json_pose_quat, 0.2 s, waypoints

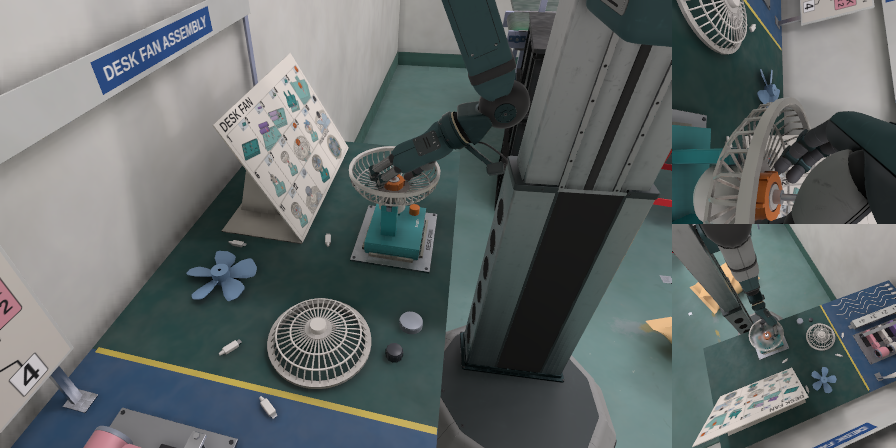R 26 -375 153, -46 -37 -81, 54 -84 8, 48, tips 15 15 124, 21 78 125, 4 79 125. Base. Camera 728 -350 608, -76 -16 -63, -17 98 -4
{"arm": {"position": [0.026, -0.375, 0.153], "rotation": [0.121, 0.917, 0.255, -0.283], "gripper": 0.048, "thumb": [0.015, 0.015, 0.124], "index": [0.021, 0.078, 0.125], "middle": [0.004, 0.079, 0.125]}, "base": [0.000, 0.000, 0.000]}

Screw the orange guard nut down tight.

{"arm": {"rotation": [0.124, 0.915, 0.257, -0.286], "thumb": [0.016, 0.015, 0.124], "index": [0.021, 0.077, 0.125], "middle": [0.004, 0.078, 0.125]}}
